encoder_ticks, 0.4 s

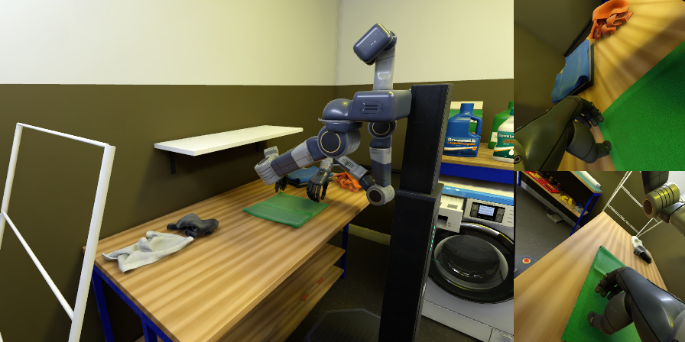R joints -11 0 22 115 45 -113 -79, 314 -129 853, 1 7 -100, 4 100 7, 36, tips 15 21 124, 21 72 125, 4 72 125, -13 73 122, -28 75 109. L joints -3 63 -71 52 73 -56 -46, 550 -126 852, 16 8 -98, -4 100 7, 36, tips 15 -21 124, 21 -72 125, 4 -72 125, -13 -73 121, -28 -75 110. Torso joints 591. Base. Camera -268 995 1354, 63 -72 -28, -76 -65 -3
1922,2046,2295,3352,2558,760,1144,36,15,21,124,21,72,125,4,72,125,-13,73,122,-28,75,109,2018,2769,1243,2636,2880,1407,1527,36,15,-21,124,21,-72,125,4,-72,125,-13,-73,121,-28,-75,110,591,0,0,2048

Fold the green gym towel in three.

1914,2045,2287,3356,2556,767,1157,36,15,22,124,21,73,126,4,73,126,-13,72,122,-28,75,109,2031,2765,1243,2648,2880,1406,1525,36,15,-21,124,21,-73,125,4,-72,125,-13,-73,121,-28,-75,110,591,5,-49,2048
